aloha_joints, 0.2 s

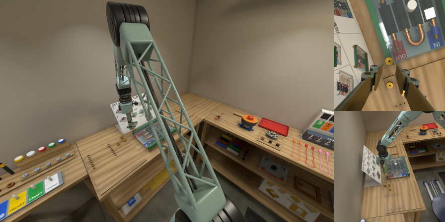R joints 13 41 99 0 40 105, 810 -182 122, 0 0 -100, -88 47 0, 39. Torso joints 158. Base. Camera 43 147 759, 60 -60 -53, -71 -71 0
[0.231, 0.724, 1.723, 0.005, 0.691, 1.825, 0.22, 0.158, 0.000, 0.000, 0.000]

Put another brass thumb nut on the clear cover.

[0.218, 0.722, 1.719, 0.006, 0.699, 1.541, 0.22, 0.158, 0.000, 0.000, 0.000]
